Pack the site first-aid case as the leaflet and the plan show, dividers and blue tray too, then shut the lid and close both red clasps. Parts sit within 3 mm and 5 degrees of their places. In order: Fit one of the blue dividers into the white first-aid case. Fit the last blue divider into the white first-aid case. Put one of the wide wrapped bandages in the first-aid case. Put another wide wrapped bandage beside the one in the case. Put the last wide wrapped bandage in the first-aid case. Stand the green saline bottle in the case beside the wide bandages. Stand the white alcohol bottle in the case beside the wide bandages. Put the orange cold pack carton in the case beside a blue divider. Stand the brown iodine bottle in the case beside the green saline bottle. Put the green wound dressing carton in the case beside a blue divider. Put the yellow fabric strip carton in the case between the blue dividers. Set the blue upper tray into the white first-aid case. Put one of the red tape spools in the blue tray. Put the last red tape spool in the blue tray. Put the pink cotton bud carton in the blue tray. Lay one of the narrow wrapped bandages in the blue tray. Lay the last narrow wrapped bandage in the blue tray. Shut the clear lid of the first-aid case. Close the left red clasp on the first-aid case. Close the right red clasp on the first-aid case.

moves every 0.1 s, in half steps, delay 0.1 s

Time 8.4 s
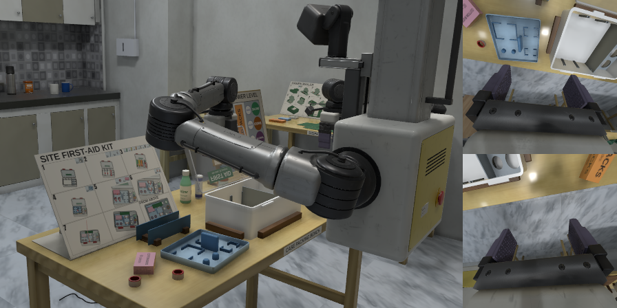C513 R586581642500600500560500580094e666554650 L494578588500600500560500580094e468544511

hold
R500496500 L500496500
R500488500e500488500 L500488500e500488500
R500474500e500474500 L500474500e500474500
R500462500e500462500 L499462502e500462500
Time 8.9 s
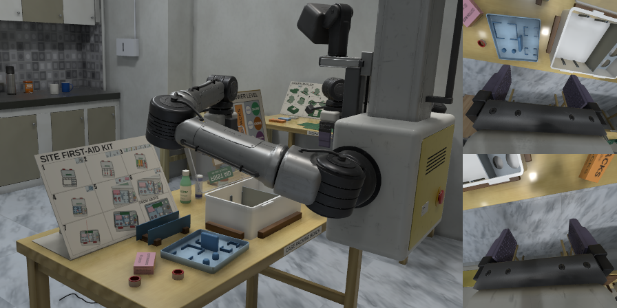C513 R586579642500600500560500580094e665553650 L495576588500600500560500580094e468543511

R500454500e500456500 L499454502e500456500
R500444500e497450501 L500444500e502450501
R500448500e497452501 L500448500e500450500
R500452500e500454500 L500452500e500452500
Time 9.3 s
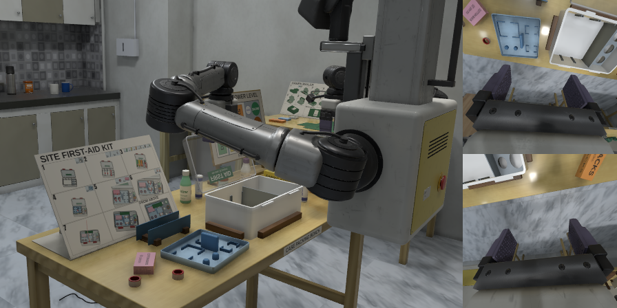C513 R586569642500600500560500580094e665544650 L494566588500600500560500580094e468534511

R500456500e500454500 L500456500e500454500
R500456500e500454500 L501454498e500456500
R500456500e500456500 L500456500e500456500
R500456500e500456500 L500456500e500456500
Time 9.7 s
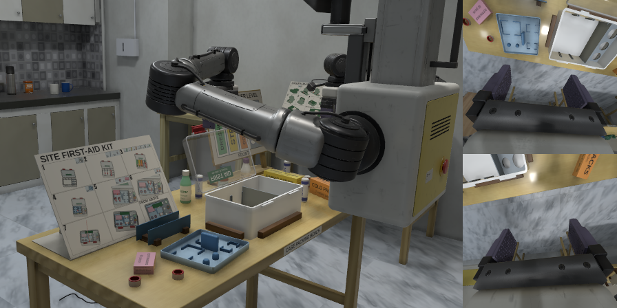C513 R586560642500600500560500580094e665535650 L494557588500600500560500580094e468524511

R500456500e500456500 L500456500e500456500
R500458500e500456500 L500458500e500456500
R500456500e500456500 L500456500e500456500
R500456500e500456500 L500456500e500456500
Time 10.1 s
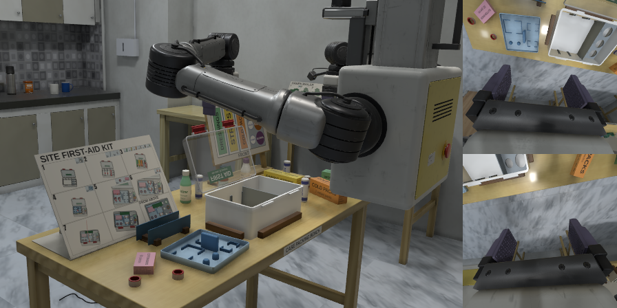C513 R586550642500600500560500580094e665525650 L494548588500600500560500580094e468515511

R500456500e500456500 L500456500e500456500
R500458500e500456500 L500456500e500456500
R500460500e500458500 L500460500e500458500
R500470500e503462499 L500470500e498464499
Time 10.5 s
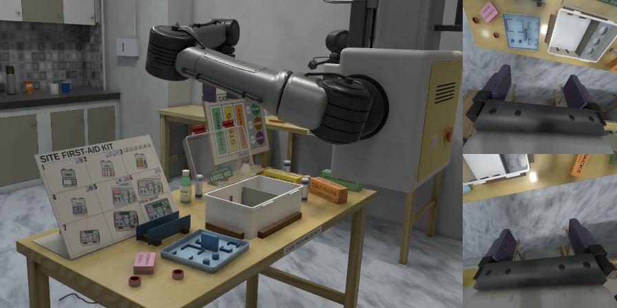C513 R586541642500600500560500580094e665516650 L494538588500600500560500580094e468506511

R500482500e503476499 L500484500e498478499
hold
hold
hold
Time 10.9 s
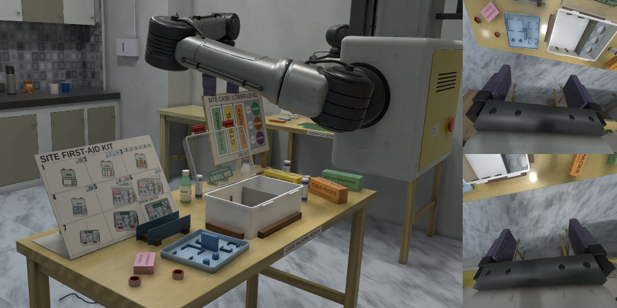C513 R586538642500600500560500580094e666511650 L494536588500600500560500580094e468501511

hold
hold
R500500500 B503500497
B512500488
B526500474
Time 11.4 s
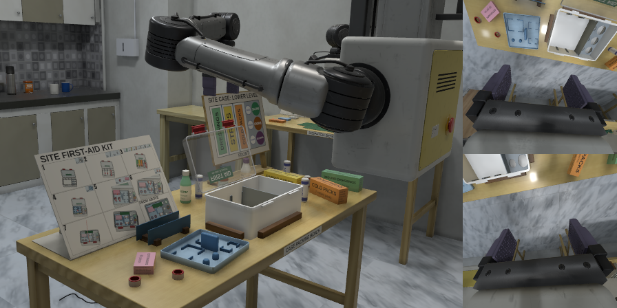C513 R587538642500600500560500580094e666511650 L494535588500600500560500580094e468501512

B540500461
B552501450
B560503442
B563505438
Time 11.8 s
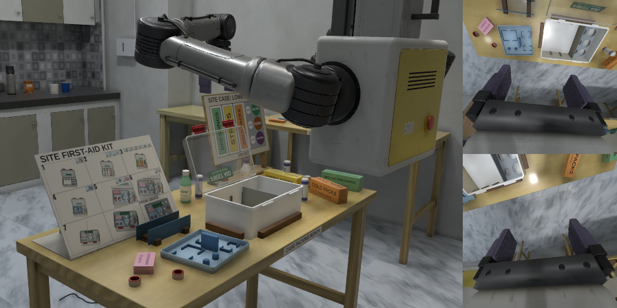C513 R588538652500600500568500573094e667511651 L491535607500600500568500573094e457501533

B562508439
B556510445
B546510454
B533509465
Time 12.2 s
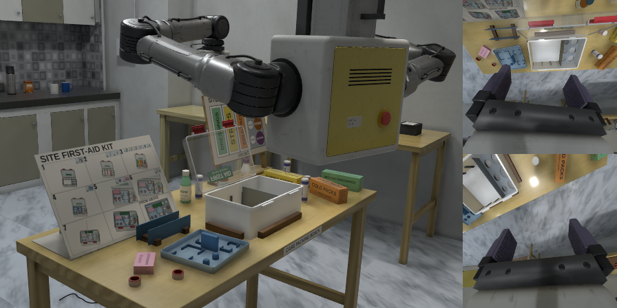C513 R589538665500600500580500561094e668511650 L486535637500600500580500560094e440501571

B520506479
hold
hold
hold
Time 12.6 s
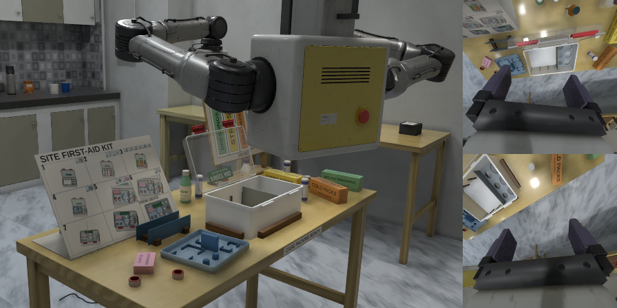C513 R590538669500600500584500555094e667511649 L485535649500600500584500555094e434501586

hold
hold
hold
hold
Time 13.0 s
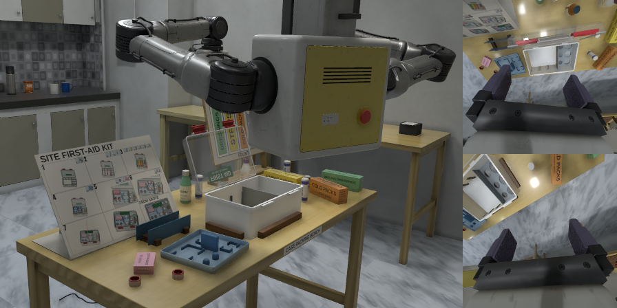C513 R590538669500600500583500555094e667511649 L485535648500600500584500555094e435501585

L498508493500504500500
L496520484500508500500
L491538471500512500500
L485554459500518500460
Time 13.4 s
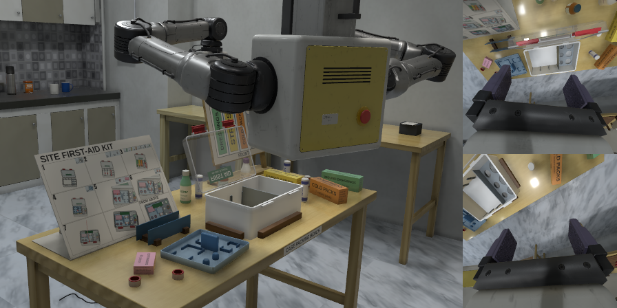C513 R590538669500600500583500555094e667511649 L485537647500600500585500553094e433502584

L480570448500526500460
L477580443500530500460
L475586440498534500500
L475588440498534500500e462548454
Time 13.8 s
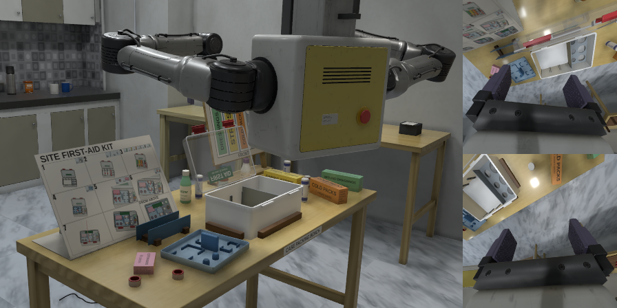C513 R590538669500600500583500555094e667511649 L481551637500600501593500538094e425510577

L475588442500534500460e466544453
L475586442500536500460
L473588442500536500468
L473588442500536500500
